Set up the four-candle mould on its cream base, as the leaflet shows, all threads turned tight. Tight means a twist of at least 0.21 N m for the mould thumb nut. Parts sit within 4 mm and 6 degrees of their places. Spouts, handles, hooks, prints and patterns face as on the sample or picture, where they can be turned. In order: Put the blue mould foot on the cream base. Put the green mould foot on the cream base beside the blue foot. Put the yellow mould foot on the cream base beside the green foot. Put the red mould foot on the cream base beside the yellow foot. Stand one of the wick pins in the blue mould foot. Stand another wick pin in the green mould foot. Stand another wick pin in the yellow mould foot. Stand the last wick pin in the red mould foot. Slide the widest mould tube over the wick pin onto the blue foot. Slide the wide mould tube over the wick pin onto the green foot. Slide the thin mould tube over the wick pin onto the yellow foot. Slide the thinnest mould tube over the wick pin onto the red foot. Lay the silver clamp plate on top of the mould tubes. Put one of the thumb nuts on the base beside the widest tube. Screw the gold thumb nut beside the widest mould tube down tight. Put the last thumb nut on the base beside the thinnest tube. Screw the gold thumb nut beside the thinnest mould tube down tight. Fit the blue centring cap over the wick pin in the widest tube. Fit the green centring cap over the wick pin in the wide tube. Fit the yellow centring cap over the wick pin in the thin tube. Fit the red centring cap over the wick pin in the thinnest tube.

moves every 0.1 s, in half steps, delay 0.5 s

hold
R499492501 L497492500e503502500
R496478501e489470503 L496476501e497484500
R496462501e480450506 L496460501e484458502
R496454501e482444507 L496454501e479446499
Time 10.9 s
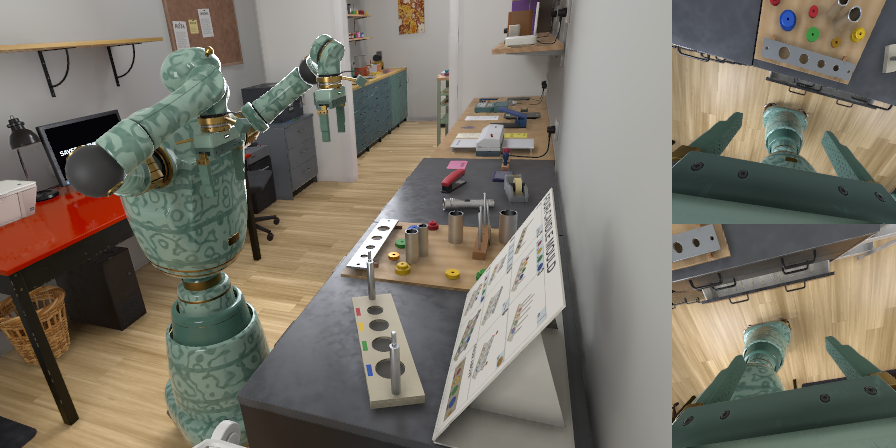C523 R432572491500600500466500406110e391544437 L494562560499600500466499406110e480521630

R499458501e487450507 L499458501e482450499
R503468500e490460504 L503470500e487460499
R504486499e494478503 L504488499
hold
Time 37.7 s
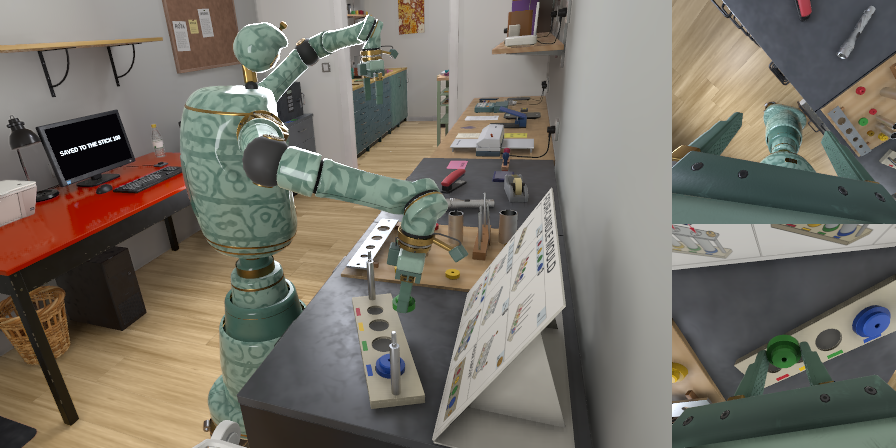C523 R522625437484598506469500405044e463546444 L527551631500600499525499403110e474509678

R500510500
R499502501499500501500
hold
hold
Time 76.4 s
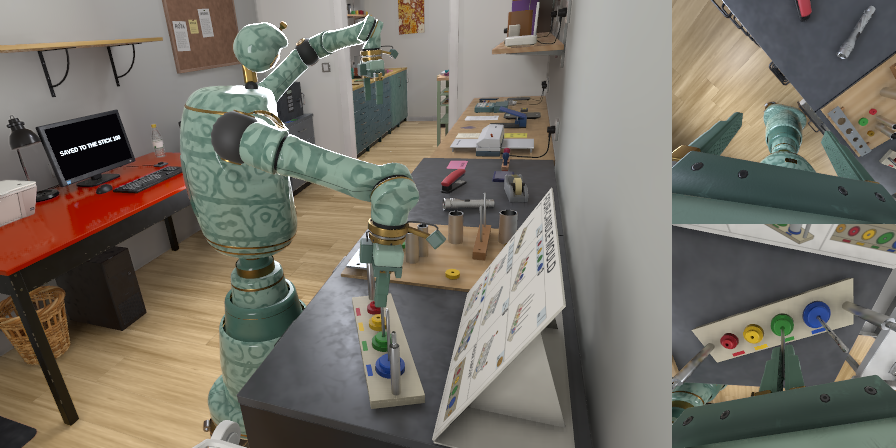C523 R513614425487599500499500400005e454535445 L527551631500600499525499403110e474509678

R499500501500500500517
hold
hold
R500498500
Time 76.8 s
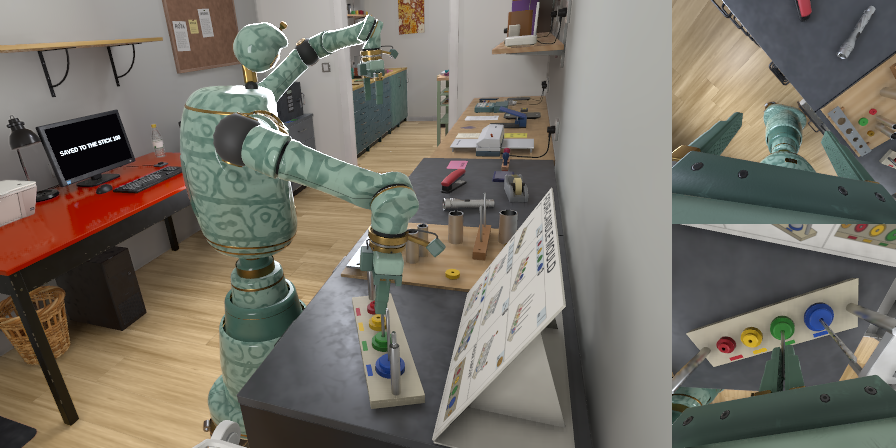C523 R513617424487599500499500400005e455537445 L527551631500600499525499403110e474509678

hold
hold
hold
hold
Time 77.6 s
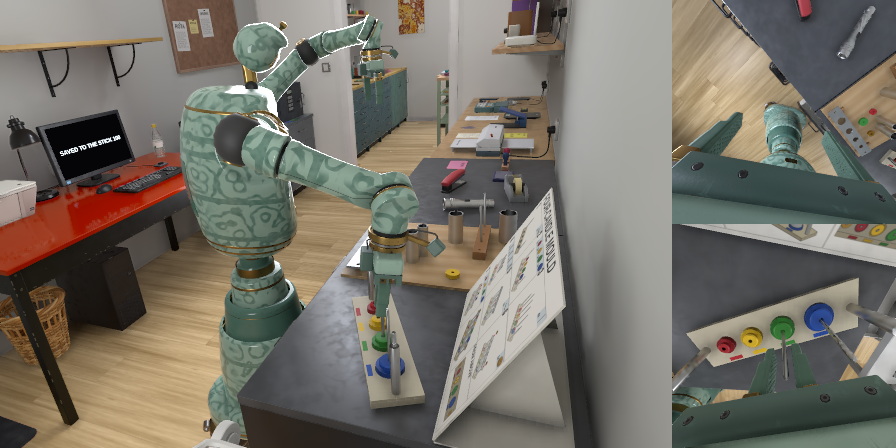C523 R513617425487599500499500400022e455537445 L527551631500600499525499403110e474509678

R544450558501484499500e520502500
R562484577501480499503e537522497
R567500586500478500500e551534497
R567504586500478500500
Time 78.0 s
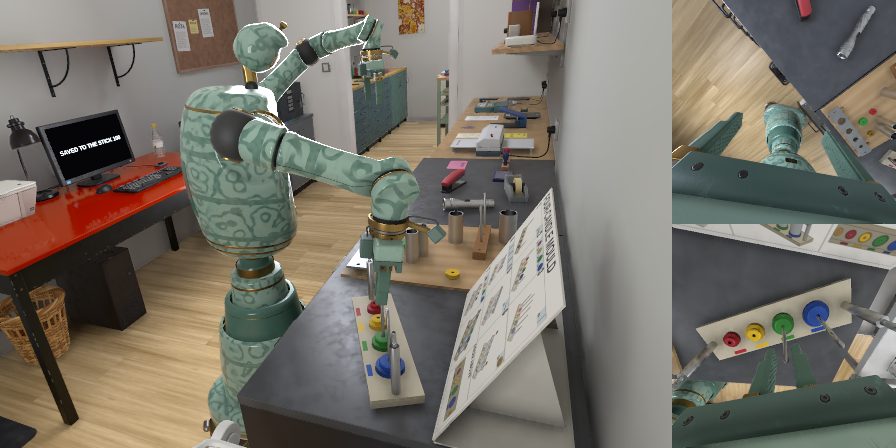C523 R514606426488599499501500400022e453533446 L527551631500600499525499403110e474509678

R567504588501478499500
R567504588501478499500
R567502586501478499500
R567504586501478499503
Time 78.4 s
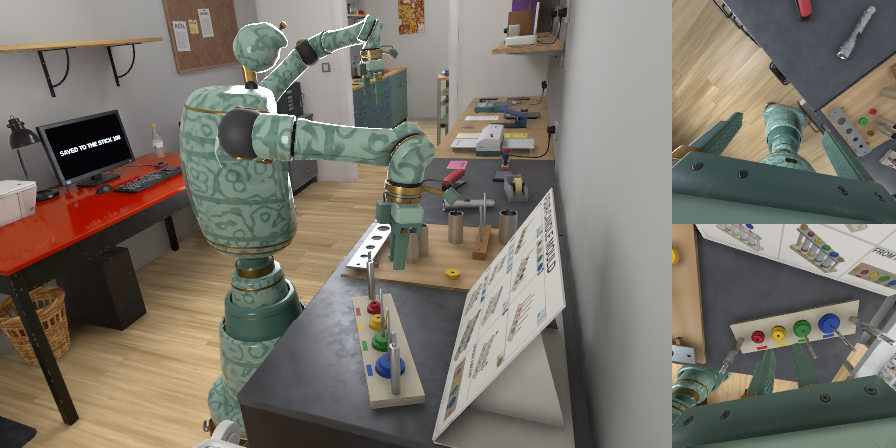C523 R524600439488599498513500401025e457534445 L527551631500600499525499403110e474509678

R567504586501478499500
R567504586501478499500
R566502587500476500500
R566502587499476499500e578520557
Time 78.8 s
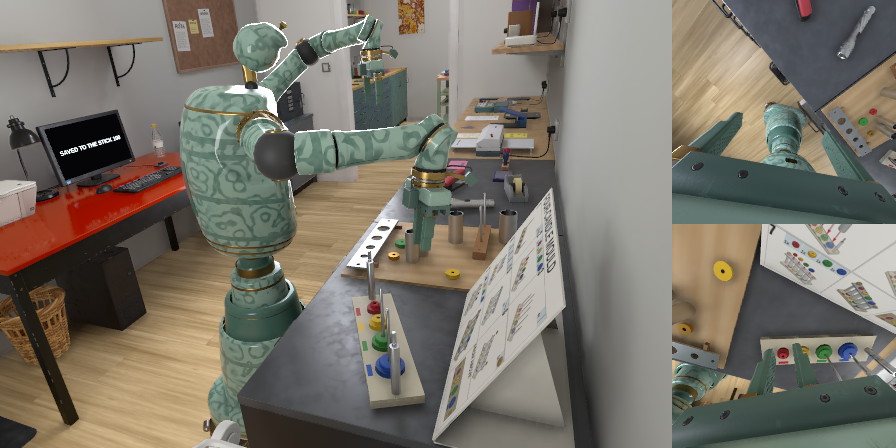C523 R540601460489599496531500405025e475549447 L527551631500600499525499403110e474509678

R566502587500478497500e573502557
R565502586501478499503e569504564
R565504586501478499500e567500571
R566504584501478499500e563500579
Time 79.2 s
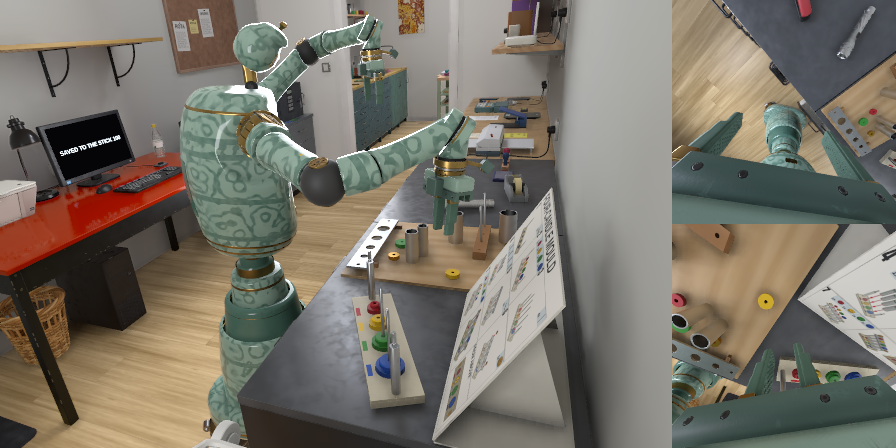C523 R555601479490599495547500412028e494564457 L527551631500600499525499403110e474509678

R566502584501478499500
R566506584501478499500
R559514574500480497500
R547522560500484497500
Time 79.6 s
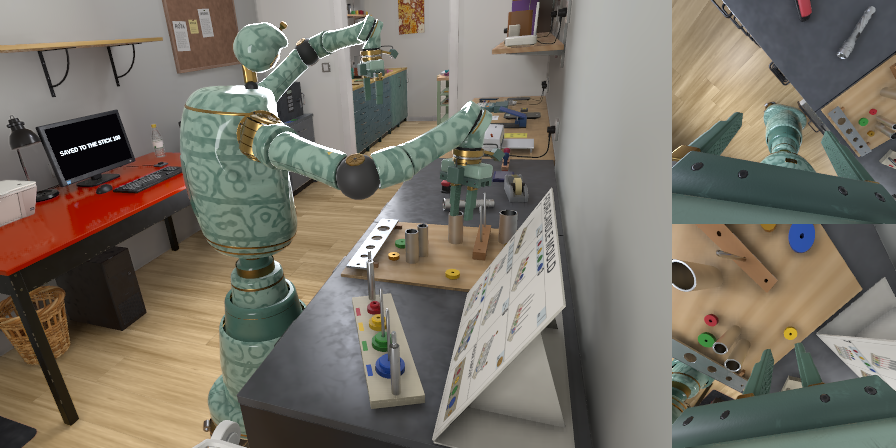C523 R568602496491599494560500420031e507565468 L527551631500600499525499403110e474509678

R526524534501490499500
R507524510
R500516497
hold
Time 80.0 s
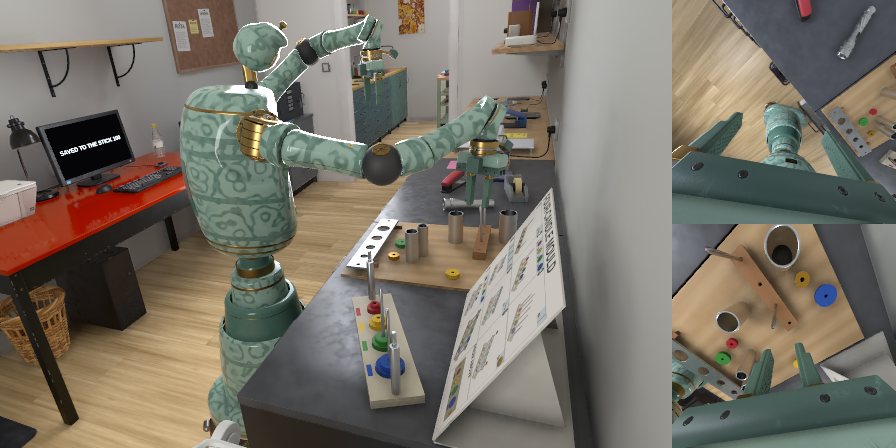C523 R583602514493600493572501431031e520565488 L527551631500600499525499403110e474508678

hold
hold
hold
hold
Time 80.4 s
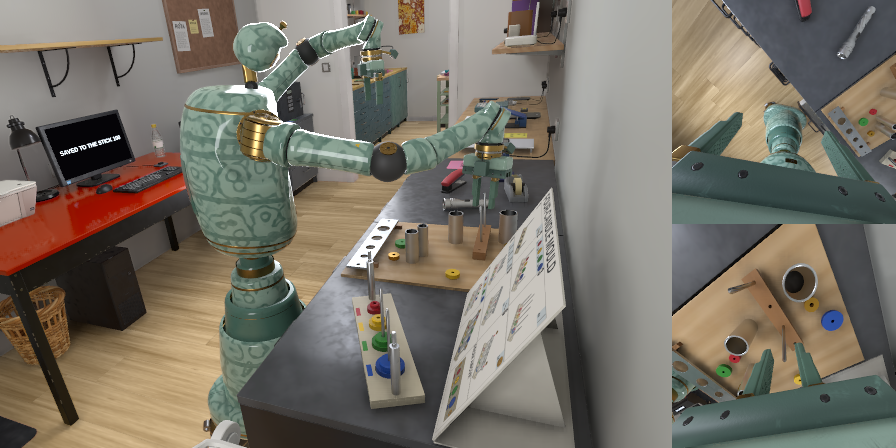C523 R588607521494600493576500435031e525567499 L527551631500600499525499403110e474508678

R493512493
R489524489
R490528490
R496528496
R497526500
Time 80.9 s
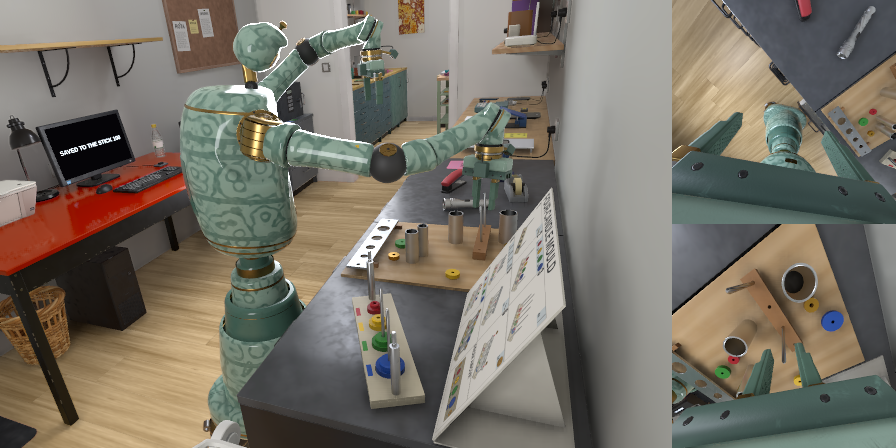C523 R588608521494600493576500435031e524568499 L527551631500600499525499403110e474508678

R499524501
R499514499
R499504499
hold
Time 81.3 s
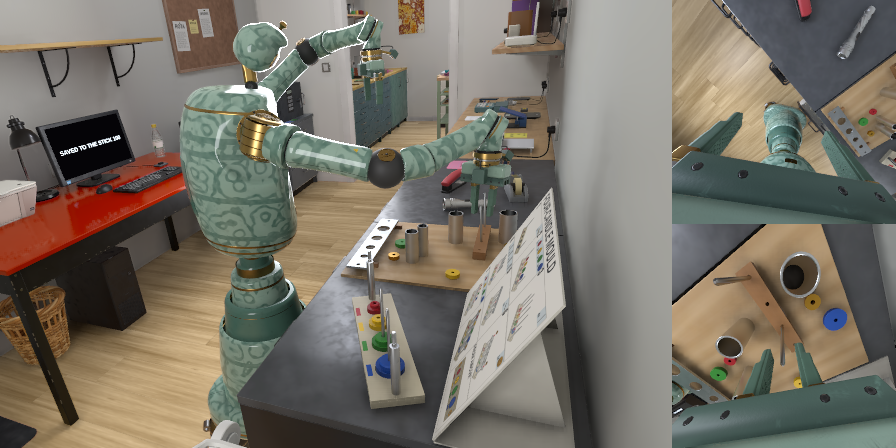C523 R586612519494600493576500435031e523570497 L527551631500600499525499403110e474508678

R499498501499500499469
hold
hold
hold
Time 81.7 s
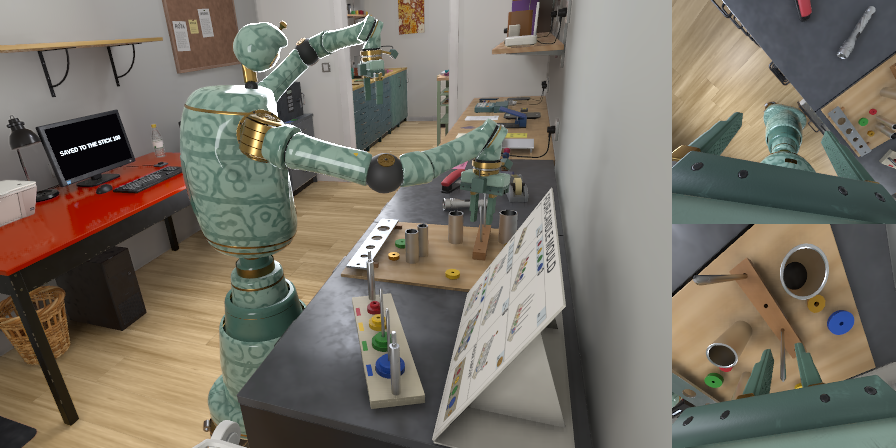C523 R586617519494600493576500435031e522573497 L527551631500600499525499403110e474508678

hold
hold
R499480499
R496460496
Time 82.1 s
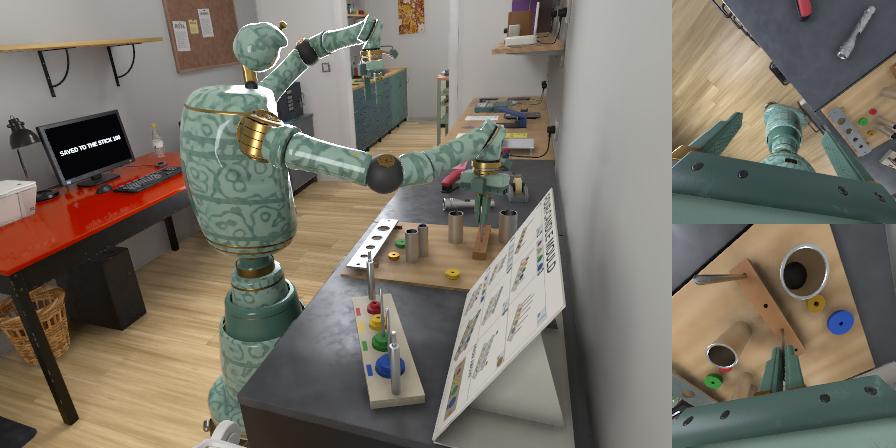C523 R586617519494600493576499435005e522573497 L527551631500600499525499403110e474508678

R490450490
R480450478501498501500
R458466454500496503500
R437486430499496501500
R424496420499496501500
R421498417499494504500
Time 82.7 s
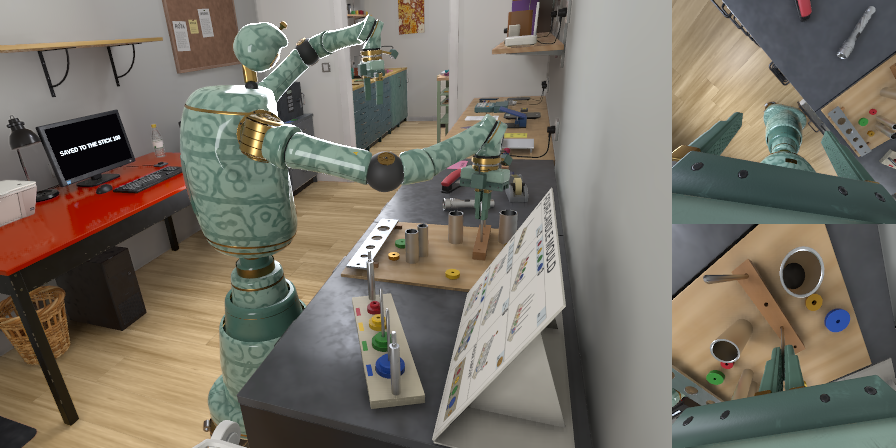C523 R586612519495600493576499435005e522570494 L527551631500600499525499403110e474508678

R423498419499494504500e434492419
R423498419499496504500e427490423
R423498416499496504500e420480427
R423496416497494503500e419468434
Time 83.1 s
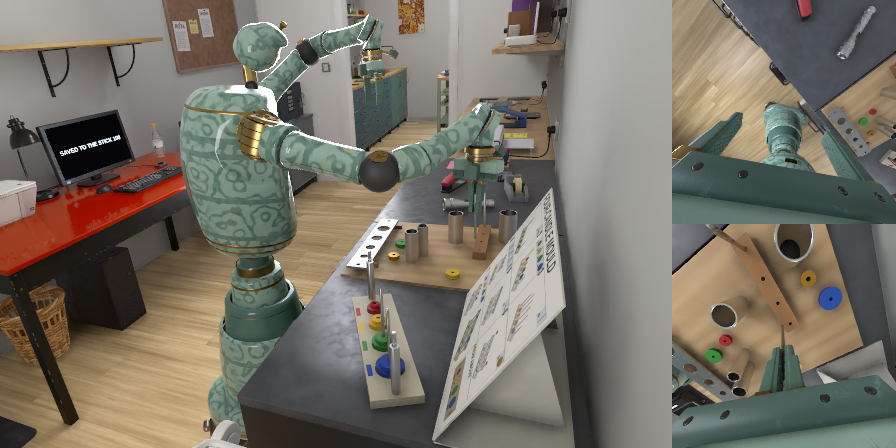C523 R575606507495600492578499437005e513568477 L527551631500600499525499403110e474509678

R423496419497494503500
R423496419
R424496417499496501500
R424494417497494503500
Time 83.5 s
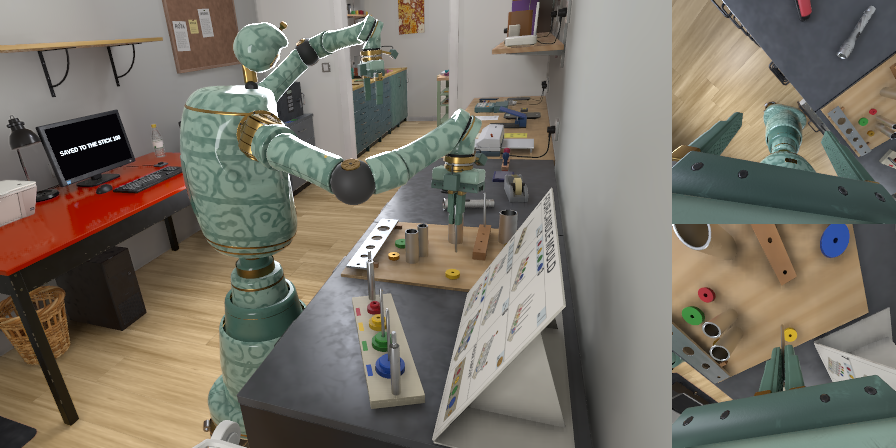C523 R559606489494599490580499440005e497565459 L527551631500600499525499403110e474509678

R423494419497494503500
R424496420499494501500
R424496420499494501500
R426496419499496501500e425456502
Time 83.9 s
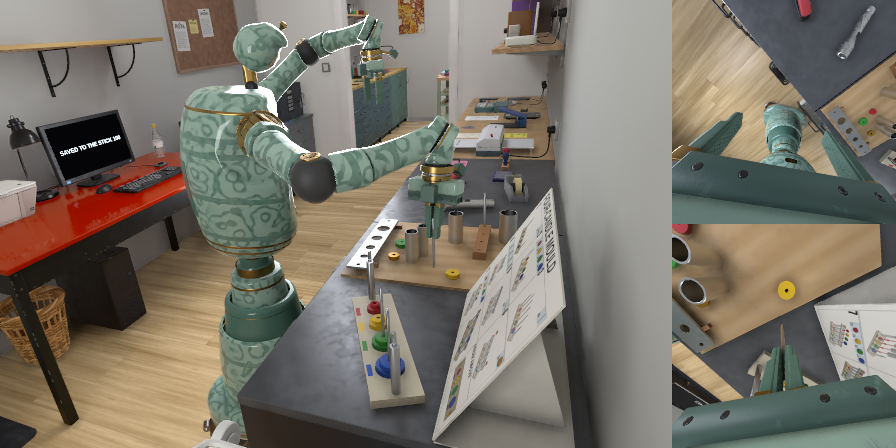C523 R544605474493599489582500443005e482557450 L527551631500600499525499403110e474509678

R433504429499496501500
R444514440499496501500
R467520465
R489518489
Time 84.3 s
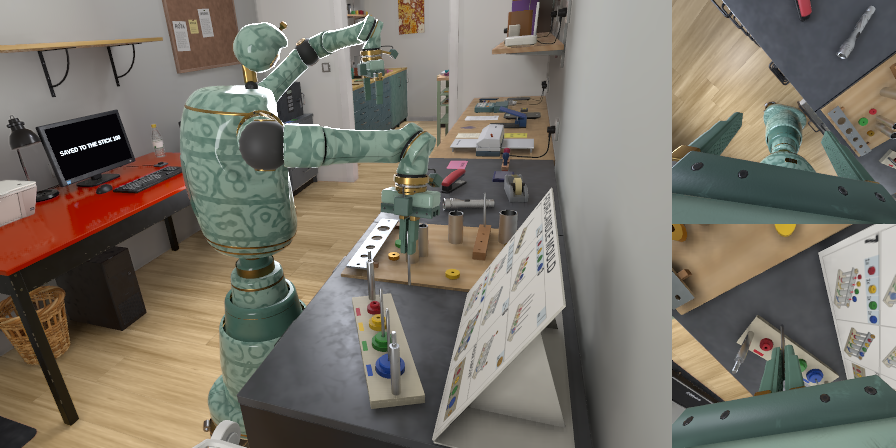C523 R528605456492599487585499447005e463538445 L527551631500600499525499403110e474509678

R499512499499500501500
hold
hold
R499498501
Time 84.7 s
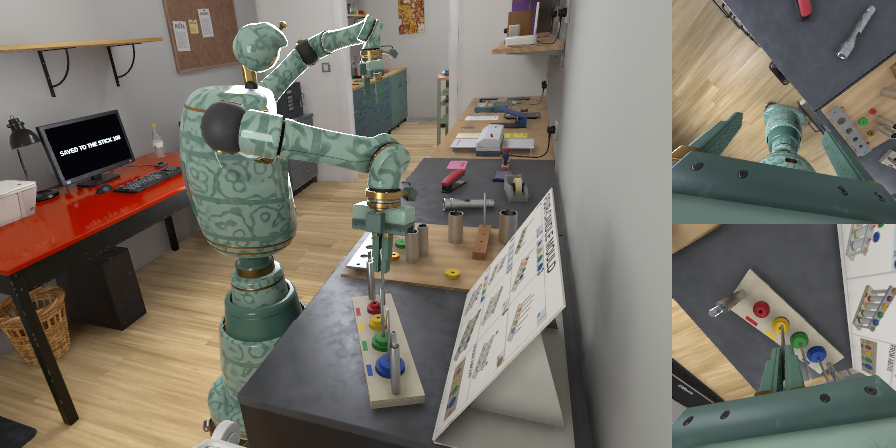C523 R513607439492599486586500449005e448531446 L527551631500600499525499403110e474509678

hold
hold
hold
R496504501
